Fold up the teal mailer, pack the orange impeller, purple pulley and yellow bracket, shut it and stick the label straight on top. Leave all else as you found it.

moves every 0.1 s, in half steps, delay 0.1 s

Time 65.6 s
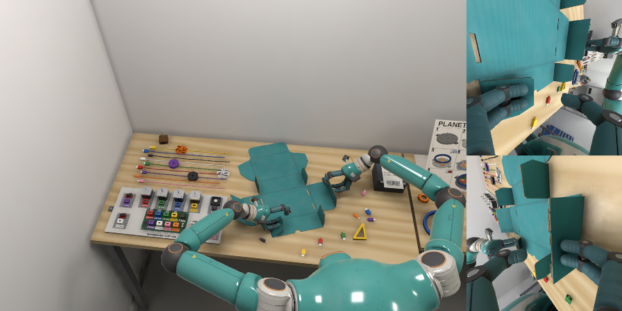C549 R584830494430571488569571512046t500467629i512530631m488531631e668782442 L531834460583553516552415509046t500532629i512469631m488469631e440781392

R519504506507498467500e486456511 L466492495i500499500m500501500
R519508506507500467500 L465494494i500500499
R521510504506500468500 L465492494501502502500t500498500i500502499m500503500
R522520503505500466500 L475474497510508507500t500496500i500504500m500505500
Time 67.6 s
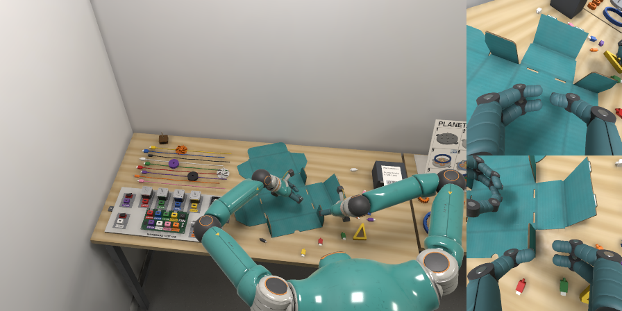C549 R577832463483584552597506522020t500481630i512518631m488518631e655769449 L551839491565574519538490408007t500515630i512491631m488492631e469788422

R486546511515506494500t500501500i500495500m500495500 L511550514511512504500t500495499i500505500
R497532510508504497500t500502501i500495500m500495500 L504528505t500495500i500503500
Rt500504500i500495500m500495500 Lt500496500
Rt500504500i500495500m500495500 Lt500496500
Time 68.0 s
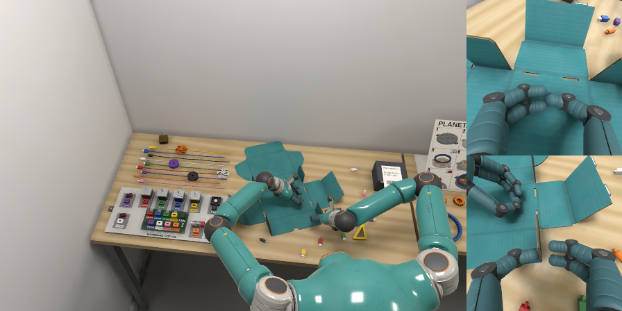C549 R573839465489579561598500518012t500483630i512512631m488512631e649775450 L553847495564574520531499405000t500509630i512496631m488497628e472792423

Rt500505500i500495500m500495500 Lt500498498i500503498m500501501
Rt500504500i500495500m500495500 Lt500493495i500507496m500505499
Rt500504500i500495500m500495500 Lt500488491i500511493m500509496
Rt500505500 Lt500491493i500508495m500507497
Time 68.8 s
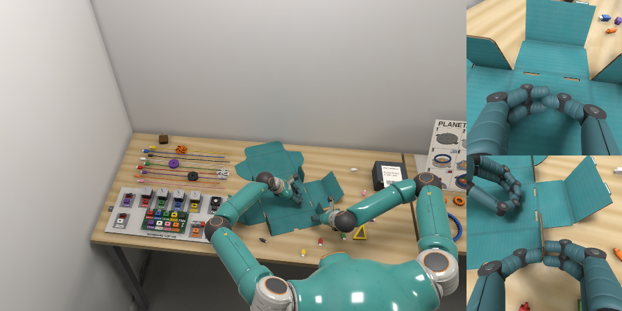C549 R573840465489579561598500518000t500490629i512506630m488505630e649775450 L553847495564574520531499405000t500505628i512498630m488499627e473792423

Rt500515490i500488493m500489494 Li500499500
Lt500501500
hold
hold
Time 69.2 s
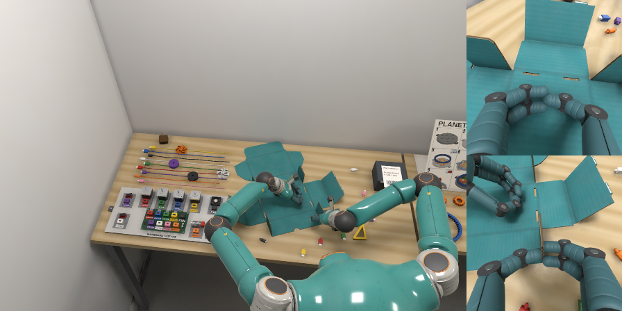C549 R573840465489579561598500518000t500490629i512505630m488504630e649775450 L553847495564574520531499405000t500507628i512497630m488499627e473792423

L498512497
L498514497m500498503
L498516497
Lm500498503
Lt500499500
hold
L499516496
R504500499500502500500 L504516495497502500500m500498503 B501500503
R512500496500504500500 L514516495m500499503 B502500507
R519500496500504500500 L522516493497504500500m500499503 B503500511
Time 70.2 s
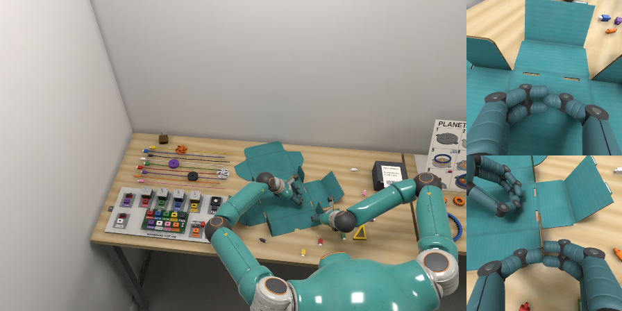C549 R573840465489579561598500518000t500490630i512505630m488504630e649775450 L553847495564574520530499405000t500507628i512497630m488499627e473792423

R525500493500506500500 L528514491500506500500 B504499515
R528500491500508500500 L536514491499508498500 B505499518
R530500490500508500500 L538516491497508500500 B505499519
R530500490499508498500 L537514489497508500500 B505500519
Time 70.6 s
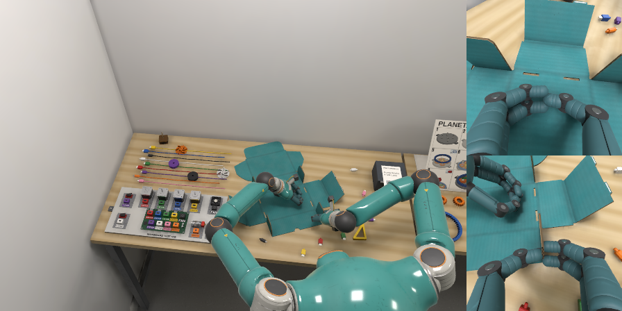C549 R574840465488579561598501518000t500490630i512505630m488504630e648776456 L553847495565574520530500405000t500507628i512497630m488499627e474793422

R528500491499508498500 L536514491497506500500 B505500518
R524500492500506500500 L531516491497506500500 B504500516
R519500496500506500500 L522516493 B503500512
R513500498 L512516493498502501500 B502500508
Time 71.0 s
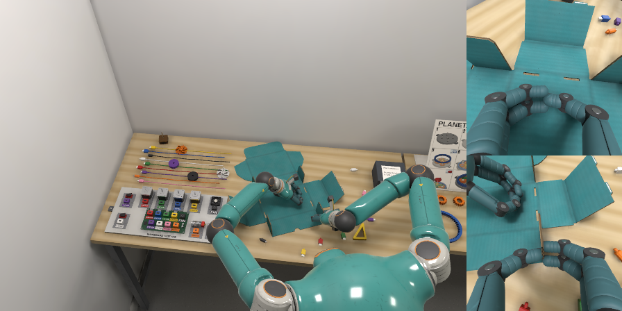C549 R573840465488579560598500519000t500490630i512505630m488505630e646776461 L553847495565574520531499405000t500507628i512497630m488499627e474793422

hold
hold
R498500501 L496516495
hold
hold
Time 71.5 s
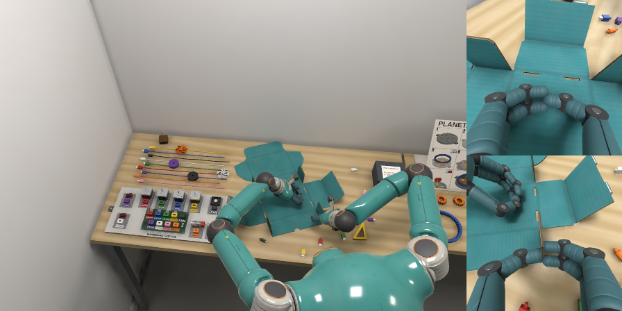C549 R573840465489579560598500518000t500490630i512505630m488505630e645776461 L553847495564574521531500405000t500507628i512497630m488499627e474793422

Rt500512492i500490494m500491495 L500500500500500500500
Rt500505497i500496498m500496498
Rt500499500i500501500m500501500 Lt500499500
Rt500498500i500502500m500502500 L500502500
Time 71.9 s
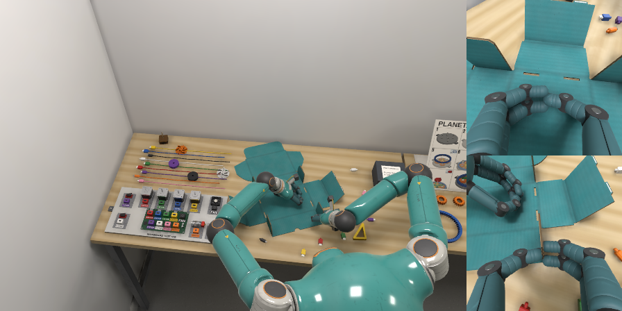C549 R573840465489579560598500519000t500489630i512505631m488505631e645776461 L553847495564574521531500405000t500507629i512497630m488499628e474793422

Rt500497500i500503500m500503500
Rt500496500i500504500m500504500
Rt500495500i500507500m500508500
Rt500498500
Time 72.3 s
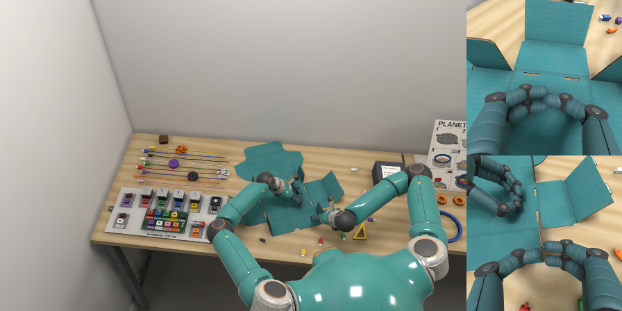C549 R573839465489579560598500518007t500485630i512509631m488509631e645776461 L553847495564574521531500405000t500507629i512497630m488499628e474793422

Rm500505500
Rm500502500
hold
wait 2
R496502508500496500500
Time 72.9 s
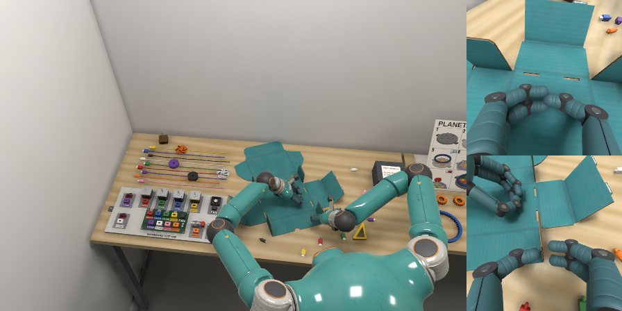C549 R573840465489579560598500518012t500484630i512514631m488514631e645776461 L553847495564574521531500405000t500507629i512497630m488499628e474793422

R492502513500492500500 L500502500
R490500517500492500500 L500492500
R491500514500492500500t500504500i500496500m500497500 L500482500
R494500509t500506500i500495500m500495500 L495482504499498498500i500501500
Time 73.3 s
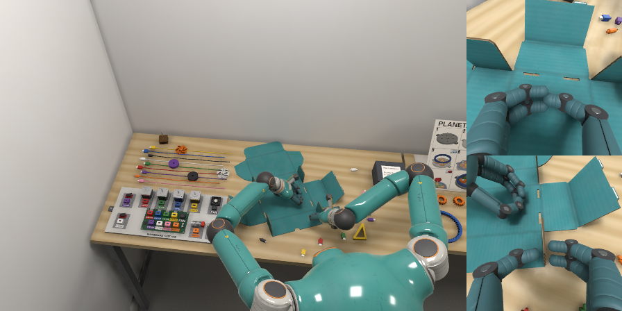C549 R572840468486579560597500523012t500485630i512514631m488514631e646775461 L553846495564574521531500405000t500507629i512497630m488498629e474792422

Ri500495500 L490490507499496498500
Rt500504500i500494500m500495500 L486496508497494500500
Rt500504500i500494500m500495500 L487496510498494501500
Rt500499500i500499500m500495500 L489498508500494500500
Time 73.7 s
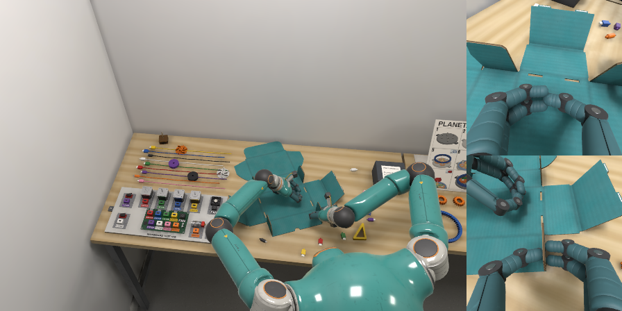C549 R571840468485579559597500525001t500490630i512508631m488509631e647775461 L551844496564574522534499406000t500507629i512497630m488498629e473791422

Rt500504496i500496497m500497498 L490500507500494500500
Rt500510492i500492494m500493495 L492500503
Rt500515488i500488492m500490492
Rt500514490
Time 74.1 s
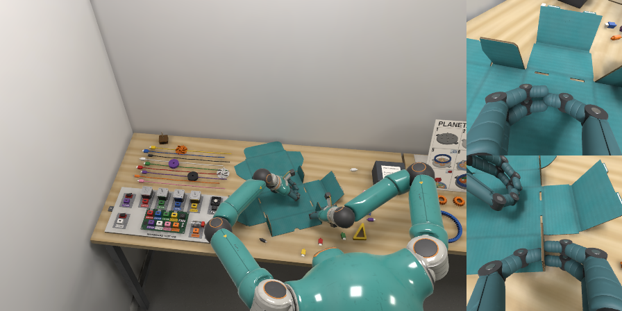C549 R571840468485579559597500525000t500491629i512506630m488506630e647775461 L549843498563574524537499407000t500507629i512497630m488498629e473790421

Rt500514491i500488493m500490494
hold
L500512500
Rm500489493 L500524500
L500528500
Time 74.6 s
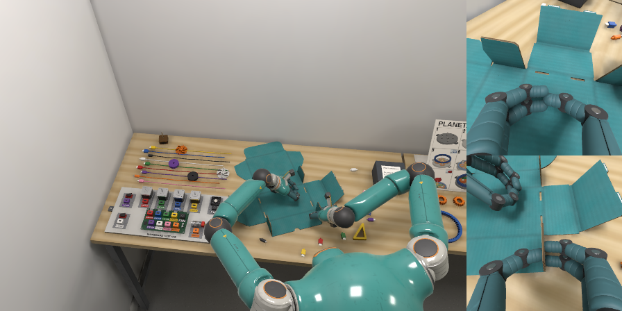C549 R571840468485579560597500524000t500492629i512507630m488507630e647775461 L549844498563574524537499407000t500507629i512497630m488498629e473791421

L500526500
L500518500
L500518497
L500518497497500500500
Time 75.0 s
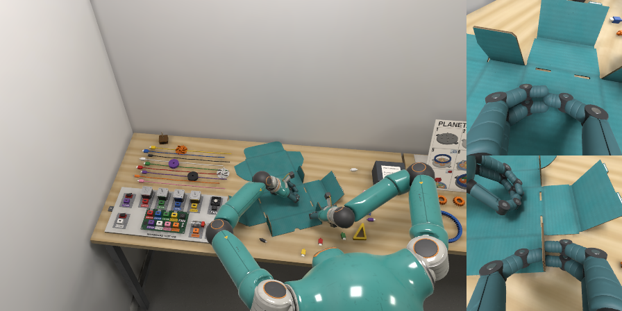C549 R571840468485579560597500524000t500492629i512507630m488507630e647775461 L549847498563574525537500407000t500507629i512497630m488499628e474793421

hold
L499516496
R498496507488498497500
R495490514472498496500
